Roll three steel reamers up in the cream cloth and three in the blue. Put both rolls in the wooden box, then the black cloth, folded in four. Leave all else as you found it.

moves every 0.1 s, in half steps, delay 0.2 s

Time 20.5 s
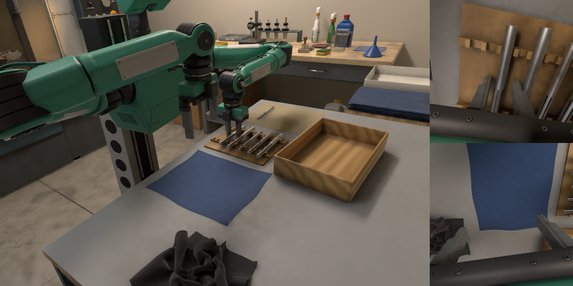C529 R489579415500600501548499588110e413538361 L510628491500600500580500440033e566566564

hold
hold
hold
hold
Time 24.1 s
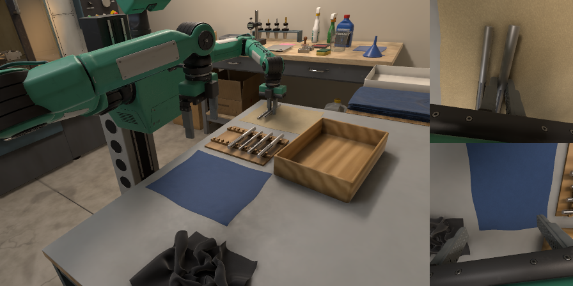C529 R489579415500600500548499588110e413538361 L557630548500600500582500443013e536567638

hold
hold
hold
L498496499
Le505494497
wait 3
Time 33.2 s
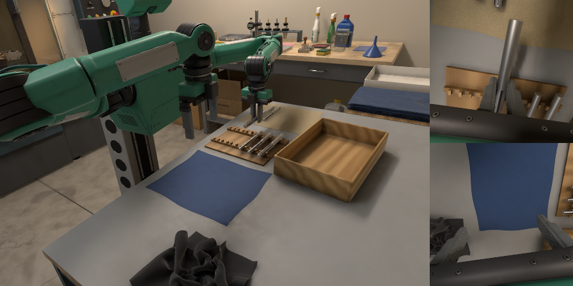C529 R489578415501600500548499588110e413537361 L539618512500600500581500441015e560560602

L557496575500498498500
L554496573
L552498574502498500500
L549500569502498500500
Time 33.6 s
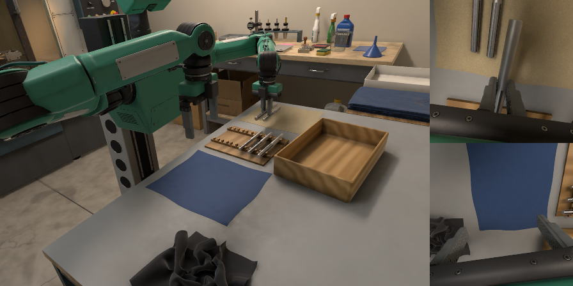C529 R489579415500600501548499588110e413538361 L551619528500600499581500442015e551562621

L546504563
L537512551
L527520537
L515526521
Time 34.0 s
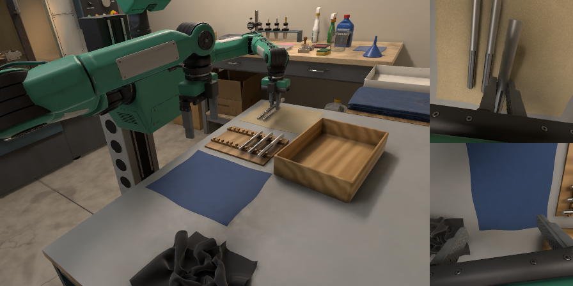C529 R489579415500600500548499588110e413538361 L560620540500600500582500442015e542564632

L504530509
L499528502
L498522500
L500512500
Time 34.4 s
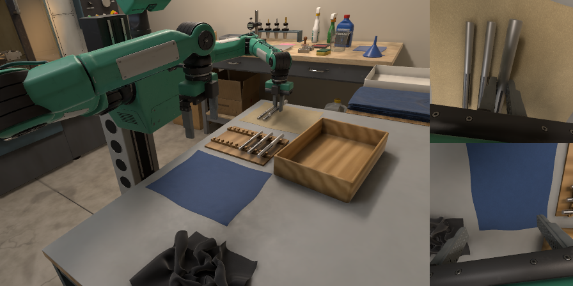C529 R489579415500600500548499588110e413538361 L563627544500600500582500442015e541566634

L498506500
hold
L498498500
hold
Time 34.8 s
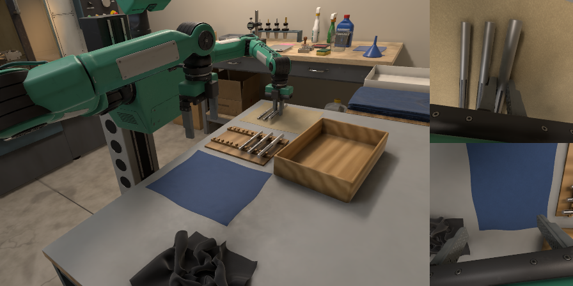C529 R489579415500600500548499588110e413538361 L563630544500600500582500442015e541567634

hold
hold
L498496499
hold
L498496499
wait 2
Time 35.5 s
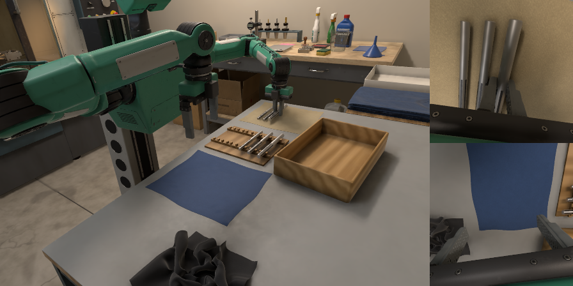C529 R489579415500600500548499588110e413538361 L563630543500600500582500442015e541567634

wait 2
L498498500
hold
L498500500
L498502500
L498502500
L498502500
L498502500
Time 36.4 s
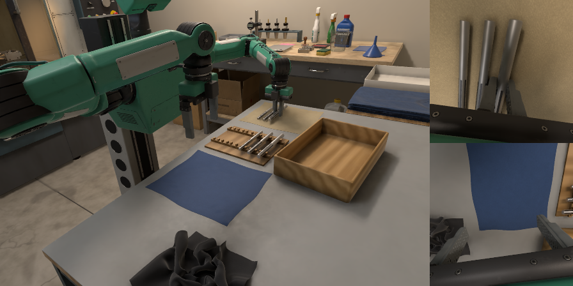C529 R489579415500600500548499588110e413538361 L563631544500600500582500442015e541567634

L498496500
hold
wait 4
L498498500500500500510
L498498500500500500506
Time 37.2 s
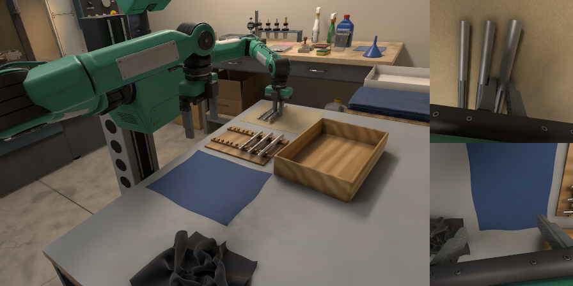C529 R489579415500600500548499588110e413538361 L563631544500600500582500442015e541567634

hold
hold
hold
hold
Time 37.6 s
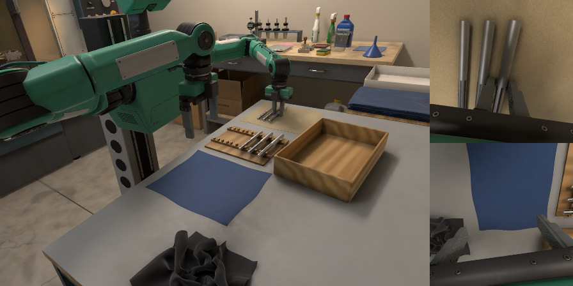C529 R489579415500600500548499588110e413538361 L563631544500600500582500442021e541567634

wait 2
R500500508500504500500 L498496500
R505502519500508500494 L498492500
R512506534500514500500 L498486500
R518508549500522500488 L498480500
R523512562500528500500 L498474500
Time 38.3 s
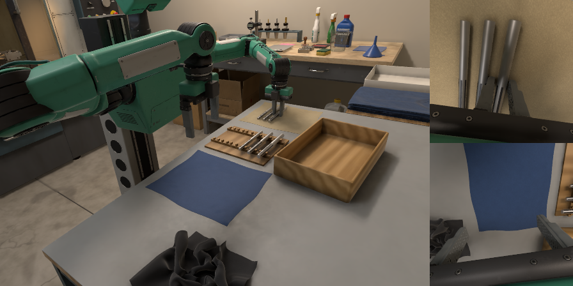C529 R490579419500600500553500585104e417536362 L563629544500600500582500442021e541567634

R525514572500530500494e567468523 L498466500
R526514576500532498500 L497462505
R526512574500532498494 L496462509
R526514574500532500500 L494466518
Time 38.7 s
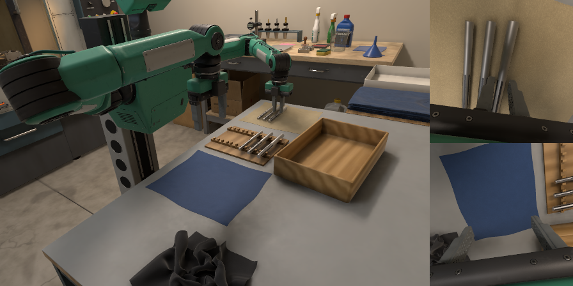C529 R496582434500600500571500571092e431530367 L563623544500600500582500442021e540565634

R528514574500534500494 L490474529500500500503
R528514574501534498500e570474543 L487482540
R526514576501532498494e569474547 L486486546
R526512574500532500500e567476550 L487488548
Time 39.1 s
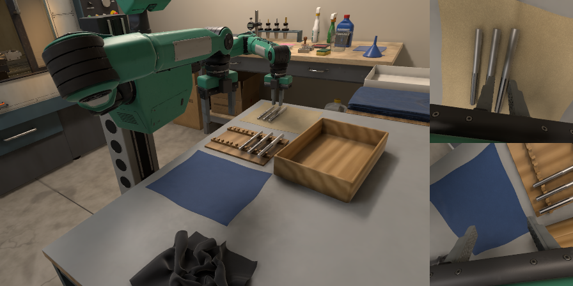C529 R501585448500600500584501553080e447525375 L562618548500600500582500442024e536564639

R527514572500532500495 L487490548500500500503
R527514572501532498500 L487490548
R526514574501534498494 L485490549
R525514570500532500500e558484562 L485490549
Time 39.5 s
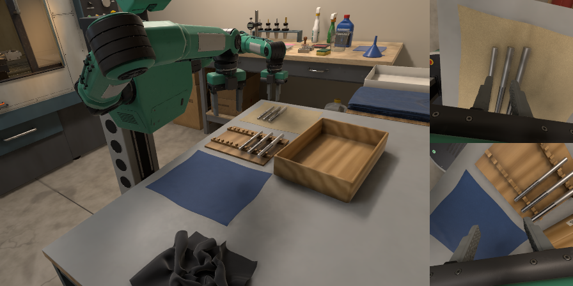C529 R508589467500600500596500528069e462520387 L559615561500600499582500442027e526564648

R525516572500532500495e555482565 L487490548
R524516575501530498500 L488490544
R524518576501530498495 L488492536502500500503
R522522577500528498500 L490494525
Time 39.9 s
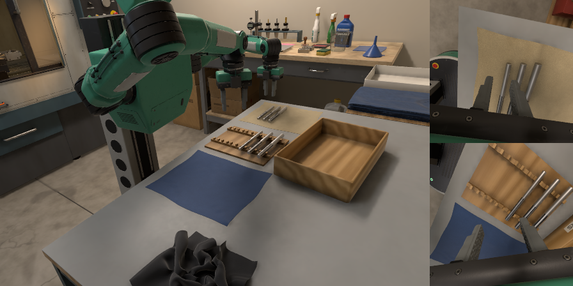C529 R514592481499600500600501507058e474517401 L557614570500600499582500442027e516565654

R522526577500526500495 L494496516
R521526579501526498500 L496496507
R520526577501526498496e541502579
R519526580501524498500e538504583
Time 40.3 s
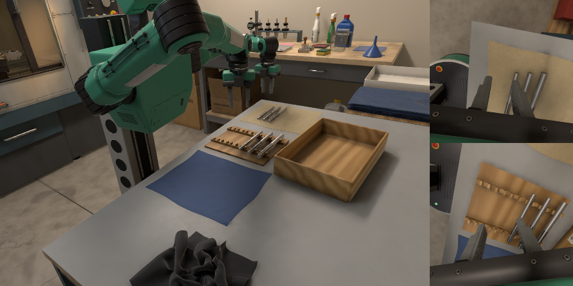C529 R519598498499600500599501487048e485517417 L556613575500600500582500442030e512565656

R519526580500524500495e536510582
R521526579500526500500
R521526579501526498496
R521526579501526498500
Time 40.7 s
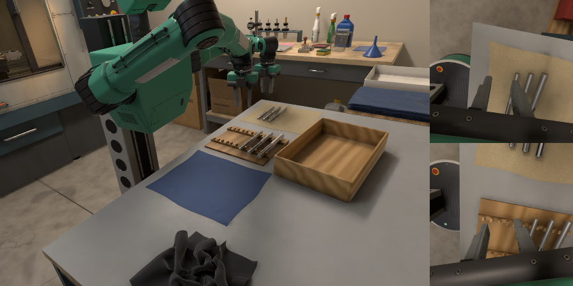C529 R523604516499600500595501468039e492519435 L555613575500600500582500442030e512565656

R518524574500524498500
R511514547500514498500e523538538
Re523554493
Re522564472
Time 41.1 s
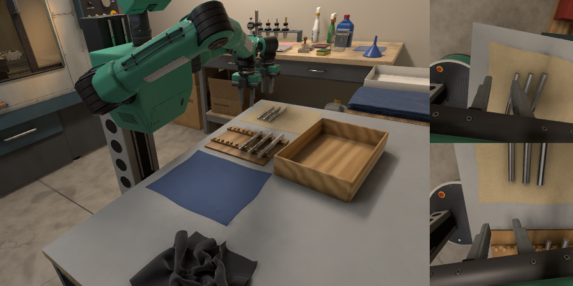C529 R528610533500600499587500451035e497524449 L556613575500600500582500442030e512565656

R497500497e521568476
R496500501e520570481 L498498500
Re517568486
R501504514500504500496e515560505
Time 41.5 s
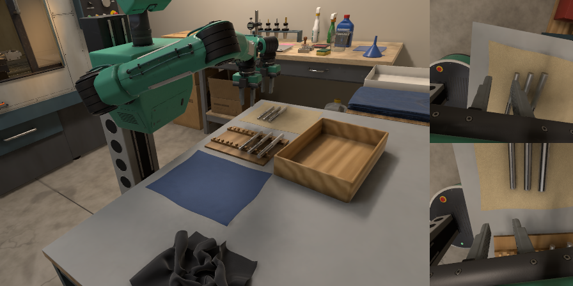C529 R528610532500600500587500451035e502538444 L556613575500600500582500442030e512565656

R509512537500512500500e513538536
R511514547500514500500
R506510535500512498500
R502506518
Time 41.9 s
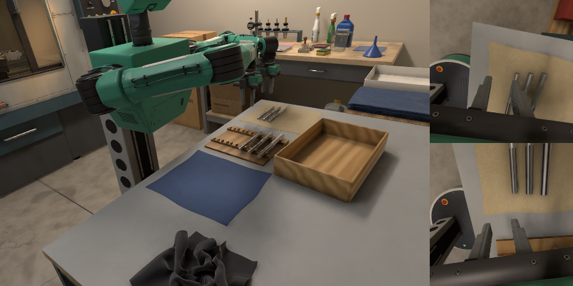C529 R530612539499600500584500445031e504547449 L556613575500600500582500442030e512565656

hold
hold
hold
hold
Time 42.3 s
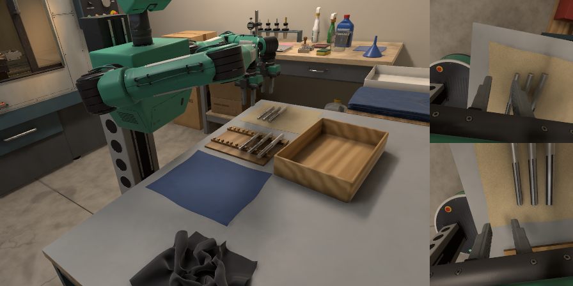C529 R530613541500600500582500443031e505547452 L556613575500600500582500442030e512565656

hold
hold
R496496499
hold
R496496499
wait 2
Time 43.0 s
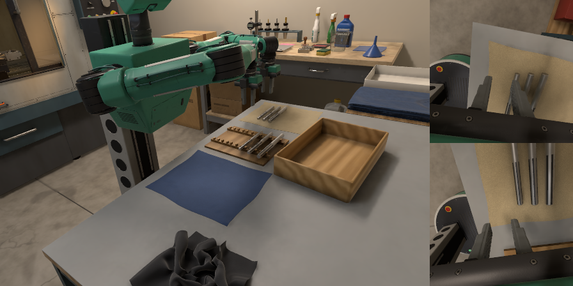C529 R530612541500600500582500443031e505547451 L556613575500600500582500442030e512565656

R498502499 L498502500
R498508499 L498506500
R496518501 L496516501
R496524501 L494524501
R496530501 L494530501
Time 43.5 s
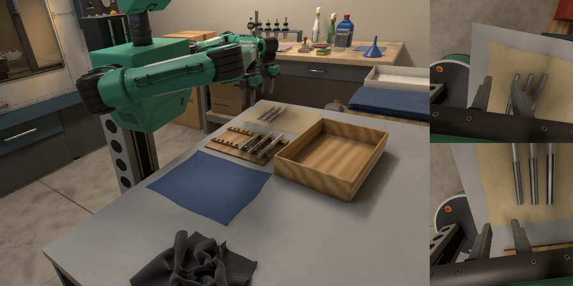C529 R530614541500600500582500443031e505548452 L556614575500600500582500442030e511565657

R496534499 L496532499
R496532499 L496532499
R496528501 L496528499
R496526501 L496526501
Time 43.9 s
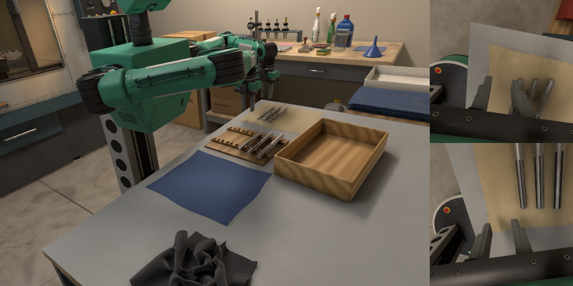C529 R530622541500600500582500443031e505551452 L555622575500600500582500442030e511565657

R498522499 L496522501
R498520499 L498518500
R498516499 L498514499
R498512499 L498510499
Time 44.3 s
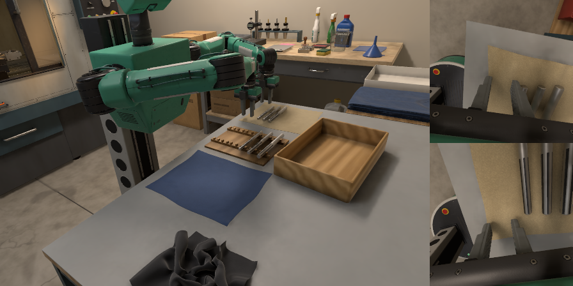C529 R530627541500600500582500443031e506554452 L555628576500600500582500442030e511565657

R498506500 L498506499
hold
hold
hold
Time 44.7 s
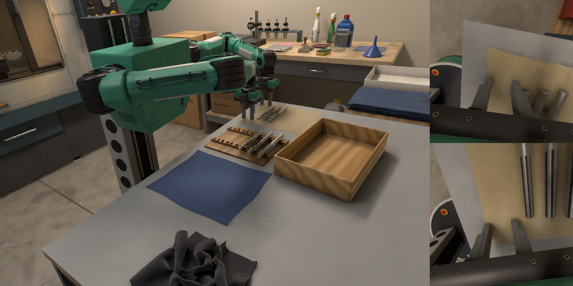C529 R530629541500600500582500443031e506555453 L555630575500600500582500442030e511565657

R498500499 L498498500
R498502499 L498500500
L498502499
R498504499500500500497 L498504499
L498504500
L498504500
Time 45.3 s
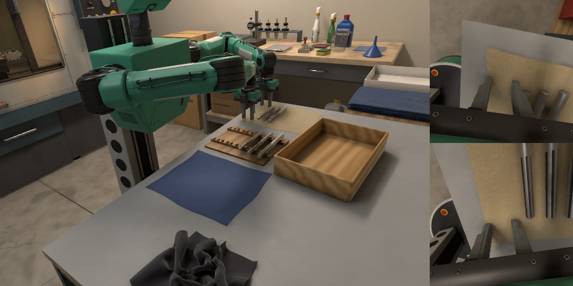C529 R529629542500600500582500443028e506555453 L555631575500600500582500442030e511565657

hold
L498504500500500500497
hold
R498504499500500500503
hold
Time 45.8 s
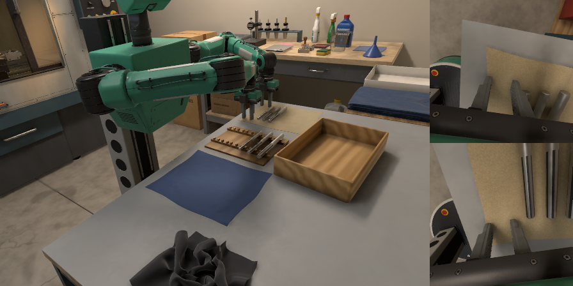C529 R529629542500600500582500443028e506555453 L554631575500600500582500442028e511565657

R498504499500500500497
hold
L500504500500500498503
hold
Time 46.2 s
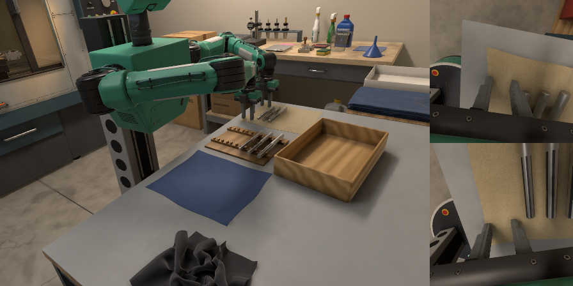C529 R529629542500600501582501443028e506556452 L554631575500600500582500442028e511565657

hold
R500504498498500499490 L500502498500500500492
R501502496498500499490 L501502498
R503504495500500500497 L503502497500500500490
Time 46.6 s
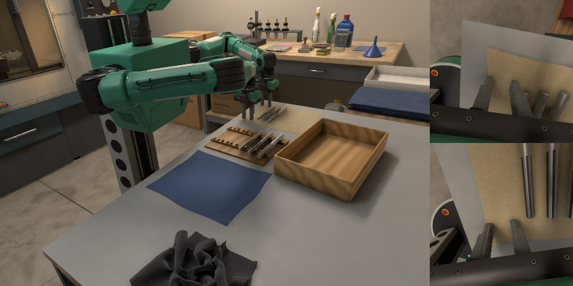C529 R529629542500600500582500443018e506555453 L555631575500600500582501442020e511565657

R505504495 L505504495500500498495
R504504493500502498493 L505502495500500498491
R504502493 L503502495500500500494
R504504493498500500495 L503502497500500500495
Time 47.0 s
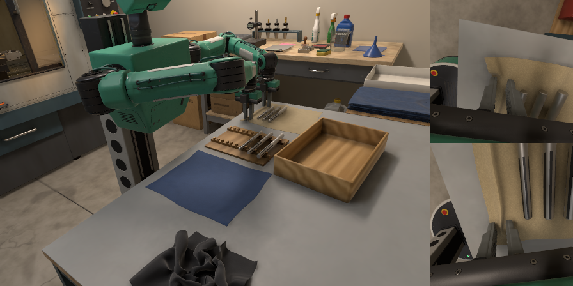C529 R531629541500600501582500442009e506556452 L556631575500600500582500442007e512565656

R506504492 L505502495
hold
L501504498
hold
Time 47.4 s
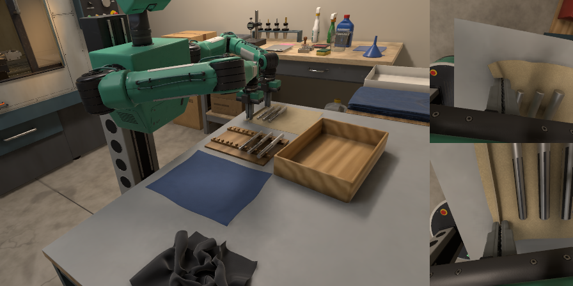C529 R532629540499600500582501443003e506556452 L557631574500600500582500442002e514565655

L500502498
hold
hold
hold
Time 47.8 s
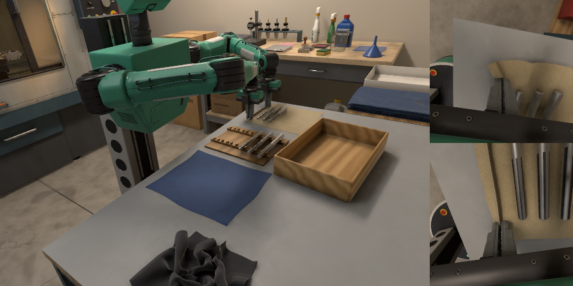C529 R532629540499600500582501443003e506556452 L557631574500600500582500442002e514565655

R501502496
R501500496 L500500500
R503498495 L502496500
R503494495 L501492498
